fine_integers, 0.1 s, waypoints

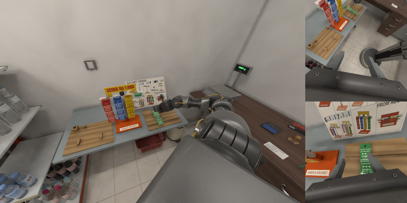R 537 -590 131, 70 -19 -68, -33 -94 -7, 68. L 532 141 450, -12 -61 -78, -98 19 0, 70. Base. Head -49 38. Camera 107 -65 735, 52 -59 -61, -75 -66 0
53748,-58967,13065,27753,-5083,12158,6755,53193,14082,44953,16332,-19834,5708,7003,0,0,0,-8466,6581

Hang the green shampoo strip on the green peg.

52646,-60316,11415,28755,-6832,7495,6755,53203,14103,44949,16391,-19738,5770,7003,-42,-6,11,-8438,6582
